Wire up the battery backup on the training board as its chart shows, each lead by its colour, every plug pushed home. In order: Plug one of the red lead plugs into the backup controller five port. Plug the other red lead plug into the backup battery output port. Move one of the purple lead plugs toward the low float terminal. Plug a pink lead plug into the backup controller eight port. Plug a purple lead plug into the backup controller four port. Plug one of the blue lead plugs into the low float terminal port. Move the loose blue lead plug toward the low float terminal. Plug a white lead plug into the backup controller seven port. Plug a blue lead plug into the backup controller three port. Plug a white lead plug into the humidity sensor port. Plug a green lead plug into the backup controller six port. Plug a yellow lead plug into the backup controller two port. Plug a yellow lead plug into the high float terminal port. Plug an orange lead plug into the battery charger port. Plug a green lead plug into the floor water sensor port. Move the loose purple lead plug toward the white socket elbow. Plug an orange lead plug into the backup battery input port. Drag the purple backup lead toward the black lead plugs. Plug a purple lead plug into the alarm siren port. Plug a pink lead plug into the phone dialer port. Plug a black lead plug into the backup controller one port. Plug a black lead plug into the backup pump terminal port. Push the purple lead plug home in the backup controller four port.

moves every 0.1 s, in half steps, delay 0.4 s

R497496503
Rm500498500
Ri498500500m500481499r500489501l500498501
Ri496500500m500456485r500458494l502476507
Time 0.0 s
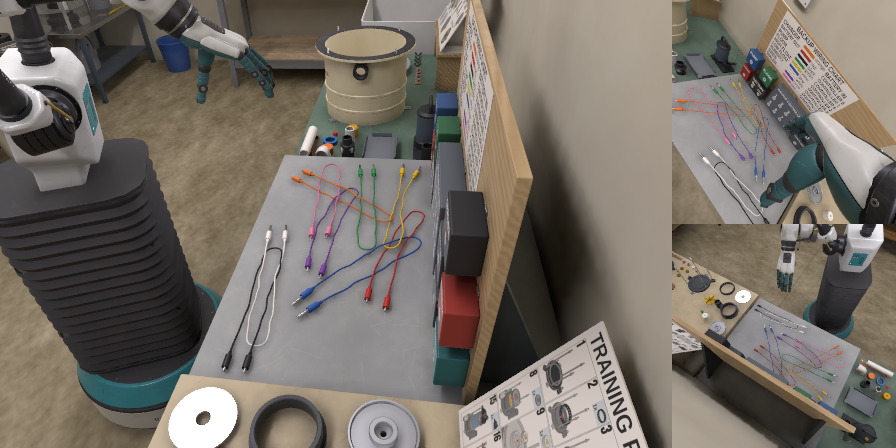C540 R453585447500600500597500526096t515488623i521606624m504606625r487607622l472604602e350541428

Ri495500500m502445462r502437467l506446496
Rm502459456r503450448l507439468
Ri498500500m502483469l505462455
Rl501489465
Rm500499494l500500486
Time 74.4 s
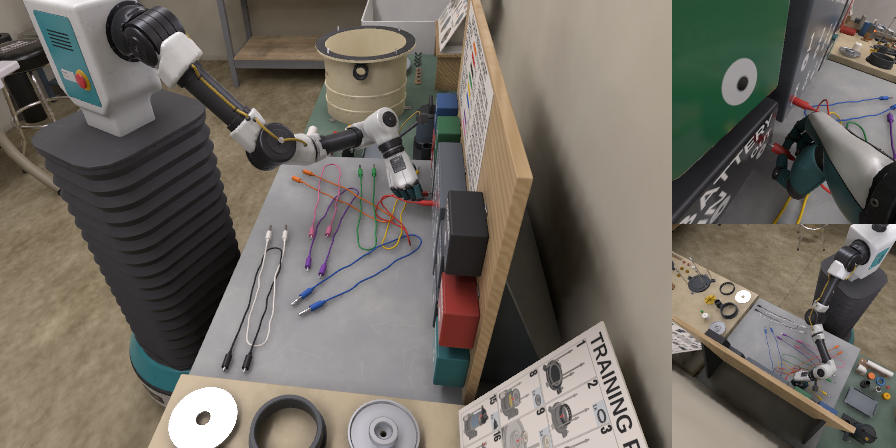C540 R550689501543590502502501400001t520535606i518557608m507546562r490544556l478542551e456638490

R499492510r500500501l501500500
R499492510
R501492508
R502494504
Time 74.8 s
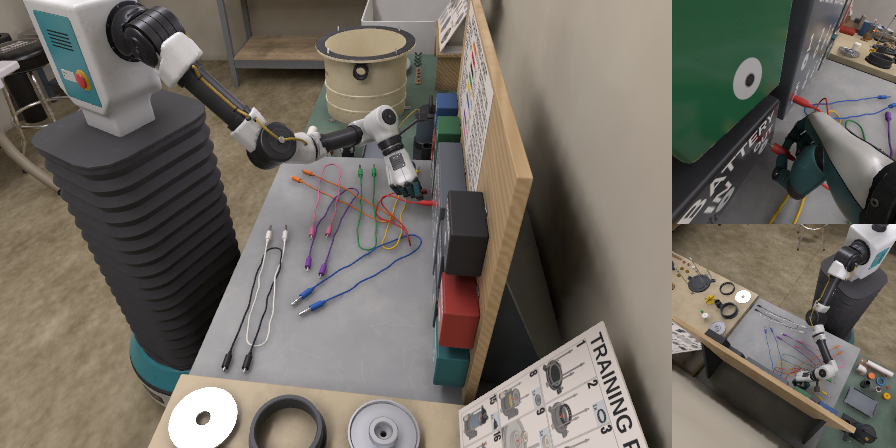C540 R550689503543590502502502400001t520535606i518557608m507546562r490544554l477542550e456638491

R502496501i501489494m500499501l500500501
R503496500
R506496500
R506496500
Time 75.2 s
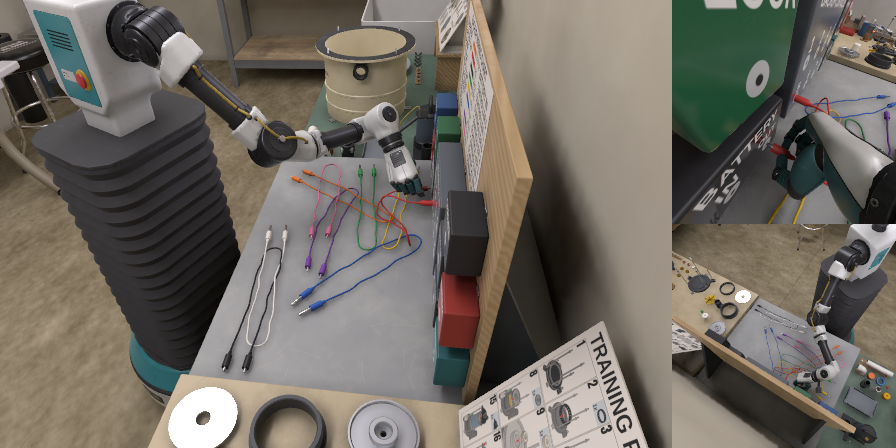C540 R551688505543590502502502400001t520535606i519557609m507546561r490544555l478542550e457638494

R506496500t502514492i503487492
R503494500t502517490i503485490
Rt502519489i504483489
R499496502t502521487i504481487
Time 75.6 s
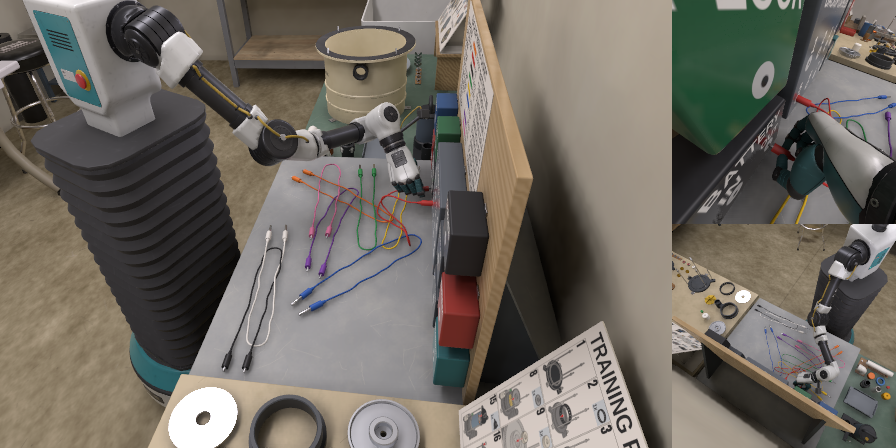C540 R551688505543590502502502400001t519535606i518557608m507545562r490544556l477542551e457638495

R499496502
hold
hold
hold
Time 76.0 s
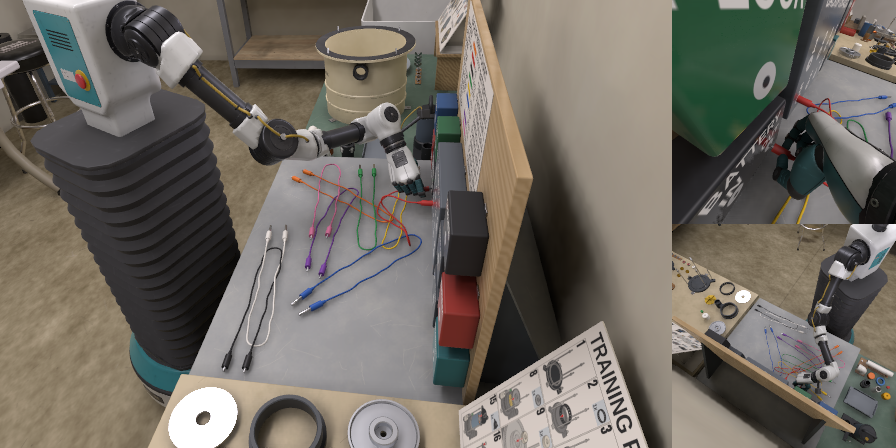C540 R552688504543590502502502400001t519535606i518557608m507545562r490544556l477542551e457638495

hold
R502488507500506500500t503523484i505478484
R504482514500514500500
R508482512
R513486506
R519490503
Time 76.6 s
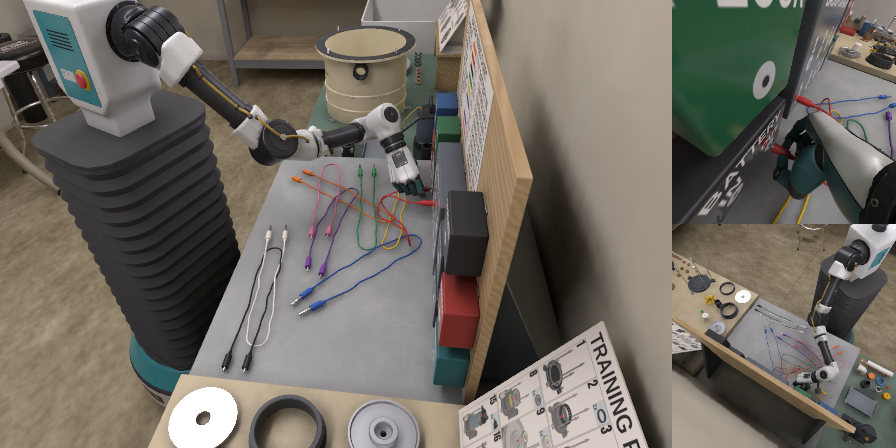C540 R552688504543590502502502400001t519535606i519557608m507545562r490544556l477542551e457638495

R523490501
R524490503
R526490501t503522485i506476481
R521490503
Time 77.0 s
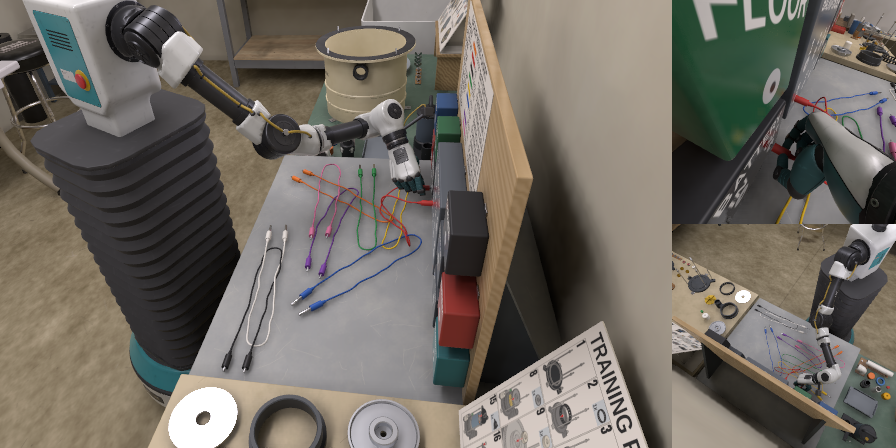C540 R552687505542591499495502400000t519536606i518558609m507545562r490544556l477542551e459637500

hold
hold
hold
R507492504500498500500t502512494i503486492
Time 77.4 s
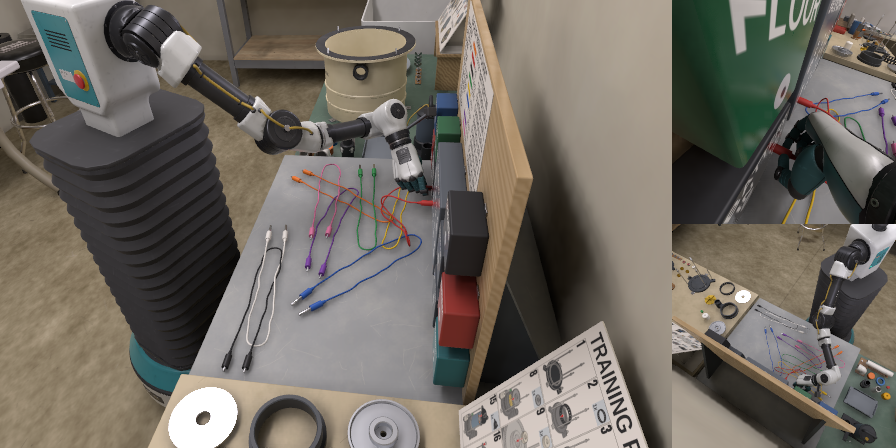C540 R554687505542591499495502400000t517536605i518558609m507545562r490544556l477542551e461636502

R497494503t501500500i500499500
R495494503t500498500i500502500
R495494503t500495501i500503500
R492492503t499489500i499510499m500499503r500499502l500499501
R486488504t498479504i497523499m500499507r500497504l501498505
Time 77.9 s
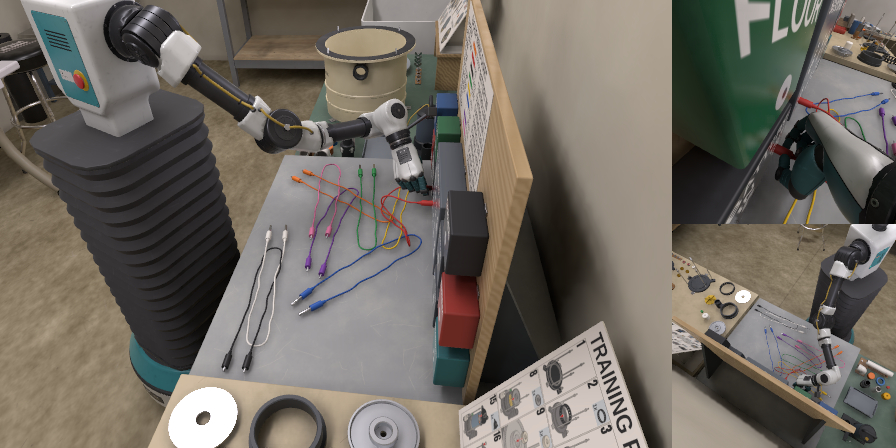C540 R554687505542591499495502400000t516536605i518558609m507545562r490544556l477542551e461636502

R478474504499496502500t497482506i497523503m500498507r500498507l501499503
R469458508500490503500t499488505i498512504m500500506r500500504l501498505
R466442518500474506500t500495503i500502503m500500505r500500502l500500503
R465436528499458507500i500498501r500500502l500500502
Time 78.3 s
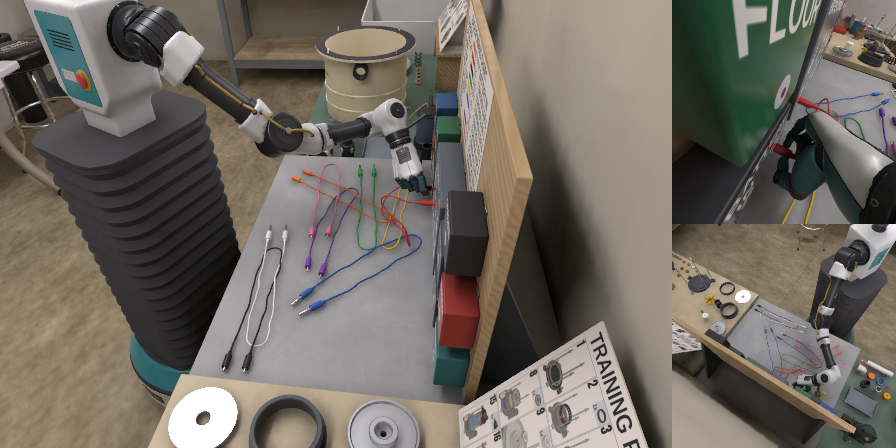C540 R554686506542591500495502400008t516530606i518564609m507544563r490543556l477542551e460636500

R471440539496444510500m500500503l500500502
R478448547497434513500r500500502
R485462553495432512500i500499500r500500502
R488472556495432509500l501500501
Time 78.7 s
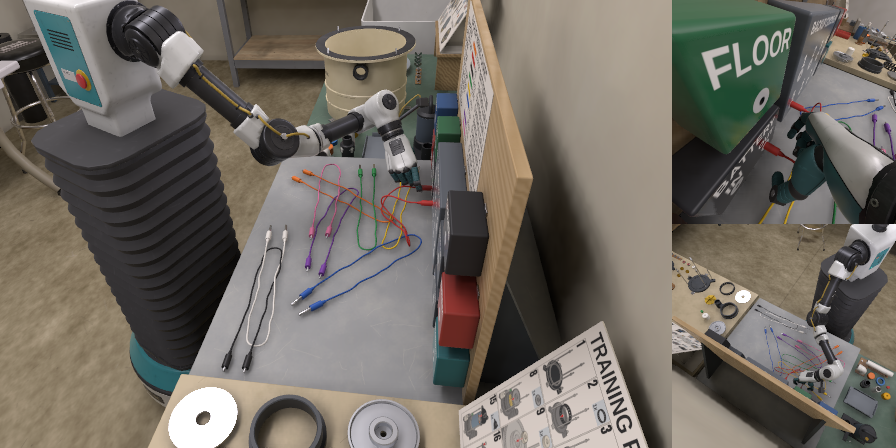C540 R548679508540591503504501400036t515512612i515584613m507543572r490542562l478540557e458637491

R482482556496432507500r500499501
R472488556498432506500r500499501
R460496555499432504500l500499501
R447502554499432504500
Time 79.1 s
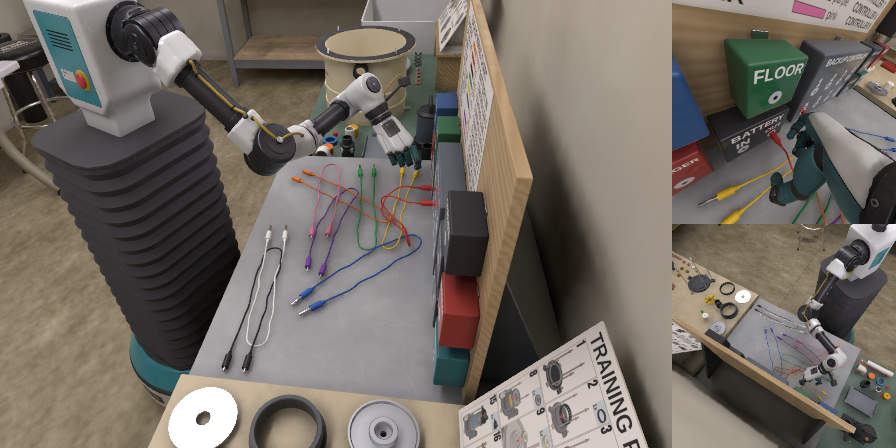C540 R543669517529594515545500411037t515511612i515583613m507543574r490541564l478540558e458633478

R435510552499432504500
R427516553499430504500
R421522550499430504500
R424522545496434505500
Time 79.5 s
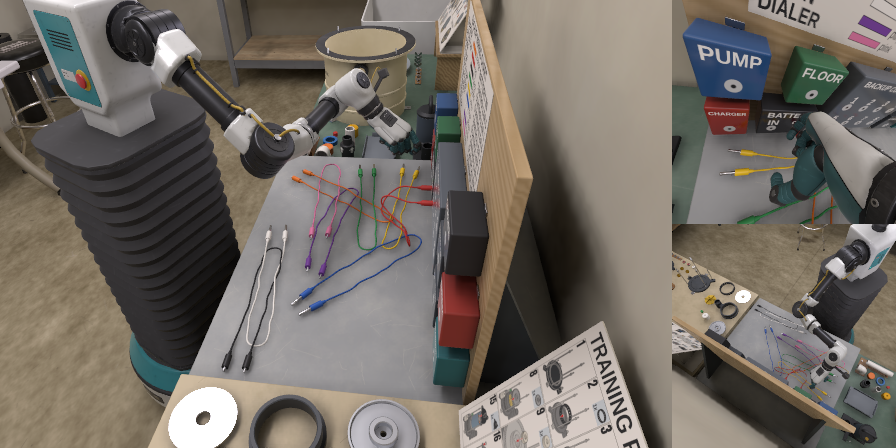C540 R538668529516596524581501442036t515511612i515582613m507543574r490540566l479539559e458628469

R437520535497450503500
R456514526499466502500
R476508516500482503500
hold
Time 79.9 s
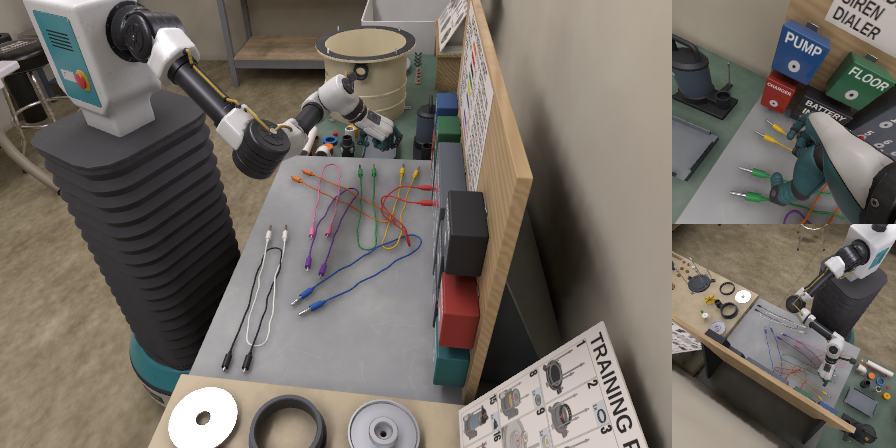C540 R523671539501597526599503487036t515511612i515582613m507543574r490540566l478539560e457621459

hold
hold
hold
hold
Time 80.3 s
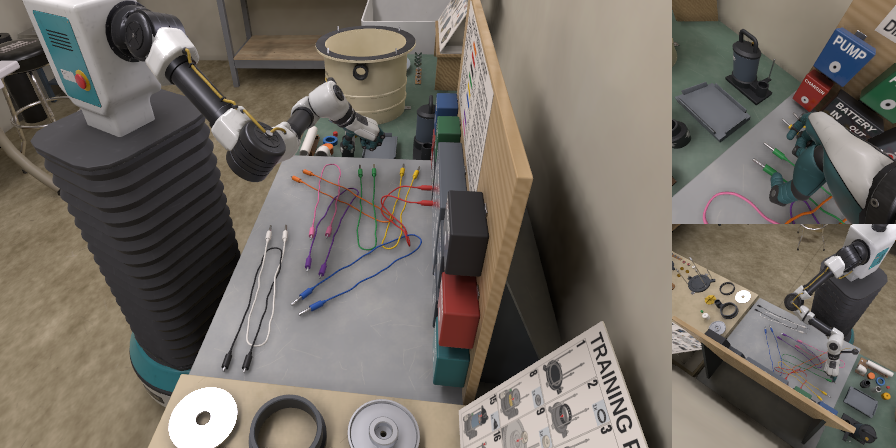C540 R513674544493597523599504514036t515511612i515582613m507543574r490540566l478539560e455621457

hold
R500500503
hold
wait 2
B500500497
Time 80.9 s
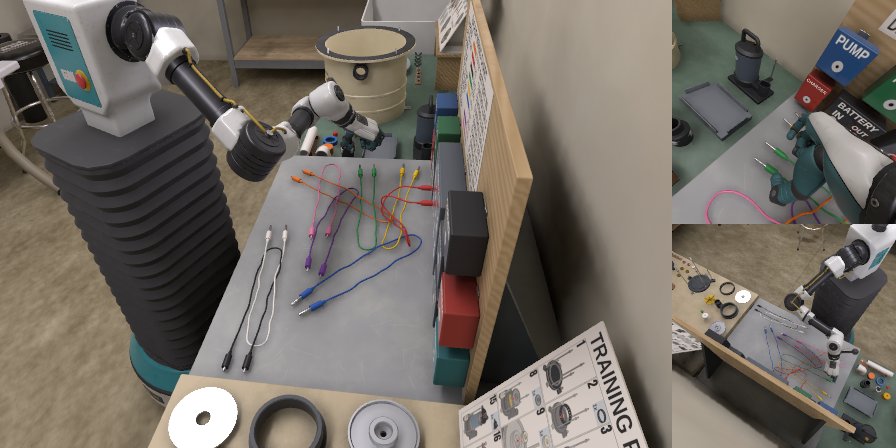C540 R513675544492597523599505514036t515511612i515582613m507543574r490540566l478539560e455621457

B501498490
B501497478
B502495465
B502493454
